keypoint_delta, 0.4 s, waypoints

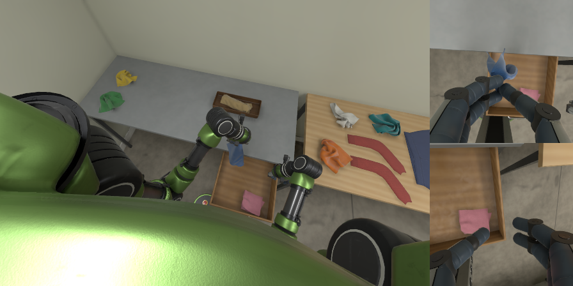R 327 799 161, 25 97 -7, 93 -26 -26, 30, tips 0 -24 146, 12 23 146, -12 23 146. L 100 645 302, 7 97 24, 96 0 -30, 0, tips 0 6 146, 12 -6 147, -12 -5 147. Base. Head 18 66. Camera 1823, 0 91 41, 100 0 0

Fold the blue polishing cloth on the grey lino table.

R499500500496501502505498500t500500500i500500500m500500500 L499500500500500501500500501t500490495i500507497m500508497 B507615500
